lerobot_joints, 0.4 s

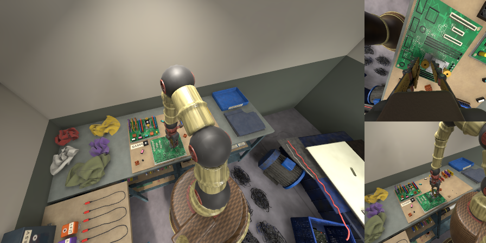R joints 14 21 43 103 0 13 -110, 454 -105 87, -1 0 -100, 99 11 -1, 33. Torso joints 412. Base. Camera 36 144 1044, 46 -37 -81, -63 -78 0
{"j1.pos": 14.0, "j2.pos": 21.5, "j3.pos": 42.9, "j4.pos": 102.9, "j5.pos": -0.1, "j6.pos": 12.8, "j7.pos": -110.4, "grip.pos": 25, "t1.pos": 411.8, "forward.pos": 0.0, "left.pos": 0.0, "turn_left.pos": 0.0}

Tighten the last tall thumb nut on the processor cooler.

{"j1.pos": 14.0, "j2.pos": 21.5, "j3.pos": 42.9, "j4.pos": 102.9, "j5.pos": -0.3, "j6.pos": 12.8, "j7.pos": -113.0, "grip.pos": 0, "t1.pos": 411.8, "forward.pos": 0.0, "left.pos": 0.0, "turn_left.pos": 0.0}
